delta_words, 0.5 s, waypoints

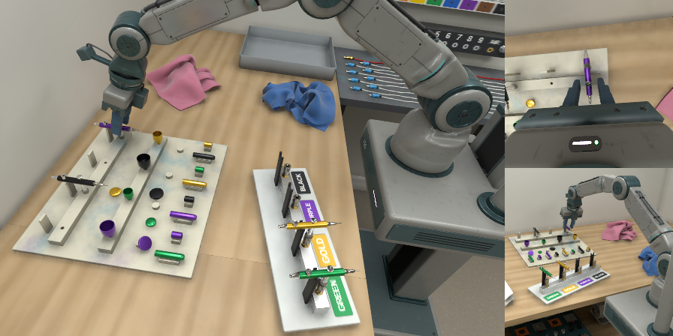R -262 478 604, -29 96 3, 12 0 99, 33. Base. Camera 1341, 7 70 71, 100 -9 0

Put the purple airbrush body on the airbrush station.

R down 7 close 33 B500500500
